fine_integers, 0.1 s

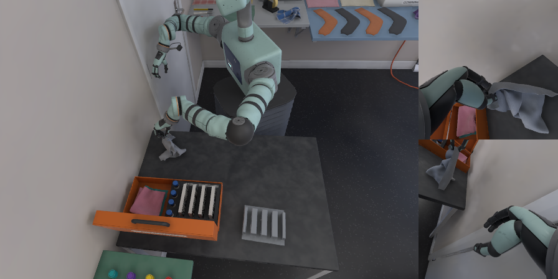R 425 -180 221, 0 0 -100, 88 47 0, 36, tips 13 15 104, 18 64 105, 4 64 105. L 511 177 170, 0 0 -100, -98 20 0, 0, tips 14 -36 103, 18 -47 105, 3 -46 105. Base. Camera 487 882 1010, -14 -58 -80, -94 34 -8
42484,-18023,22137,16216,26877,7,3616,1266,1512,10439,1781,6371,10510,366,6405,10499,51124,17663,16972,19830,-24336,34,0,1384,-3554,10310,1828,-4677,10517,303,-4610,10507,0,0,0

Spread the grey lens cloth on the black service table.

42476,-18019,22140,16208,26866,14,3580,1280,1496,10440,1776,6357,10519,365,6453,10510,51097,17555,18017,19983,-24200,22,0,1468,-5102,9635,1677,-3481,9995,391,-4049,10253,8,-7,-1
